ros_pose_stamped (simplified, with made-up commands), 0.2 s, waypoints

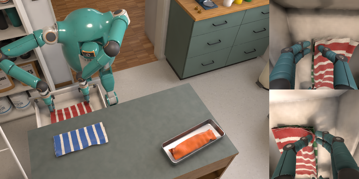R 269 -368 760, 1 0 -100, -100 2 -1, 7, tips 0 -13 145, 12 11 146, -12 11 146. L 269 -118 759, 1 0 -100, 100 -2 1, 20, tips 0 19 145, 12 -18 147, -12 -18 147. Base. Camera 1396 -152 2101, -62 22 -76, 34 94 -1
right_pose: {position: {x: 0.2685, y: -0.3677, z: 0.7598}, orientation: {x: -0.701, y: 0.713, z: -0.003, w: 0.002}}
right_gripper: {position: 0.0068}
right_thumb: {thumb_x: 0.0000, thumb_y: -0.0129, thumb_z: 0.1446}
right_index: {index_x: 0.0115, index_y: 0.0108, index_z: 0.1460}
right_middle: {middle_x: -0.0115, middle_y: 0.0113, middle_z: 0.1460}
left_pose: {position: {x: 0.2693, y: -0.1176, z: 0.7593}, orientation: {x: 0.713, y: 0.701, z: 0.005, w: 0.002}}
left_gripper: {position: 0.0202}
left_thumb: {thumb_x: 0.0000, thumb_y: 0.0192, thumb_z: 0.1452}
left_index: {index_x: 0.0115, index_y: -0.0181, index_z: 0.1467}
left_middle: {middle_x: -0.0115, middle_y: -0.0180, middle_z: 0.1469}
base: {forward: 0.0000, left: 0.0000, turn_left: 0.000}

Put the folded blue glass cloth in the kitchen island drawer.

right_pose: {position: {x: 0.2717, y: -0.3687, z: 0.7868}, orientation: {x: -0.701, y: 0.713, z: -0.006, w: 0.003}}
right_gripper: {position: 0.0188}
right_thumb: {thumb_x: 0.0000, thumb_y: -0.0189, thumb_z: 0.1456}
right_index: {index_x: 0.0115, index_y: 0.0185, index_z: 0.1470}
right_middle: {middle_x: -0.0115, middle_y: 0.0184, middle_z: 0.1470}
left_pose: {position: {x: 0.2713, y: -0.1180, z: 0.7874}, orientation: {x: 0.713, y: 0.701, z: 0.010, w: 0.008}}
left_gripper: {position: 0.0204}
left_thumb: {thumb_x: 0.0000, thumb_y: 0.0196, thumb_z: 0.1451}
left_index: {index_x: 0.0115, index_y: -0.0196, index_z: 0.1459}
left_middle: {middle_x: -0.0115, middle_y: -0.0176, middle_z: 0.1464}
base: {forward: 0.0000, left: 0.0000, turn_left: 0.001}
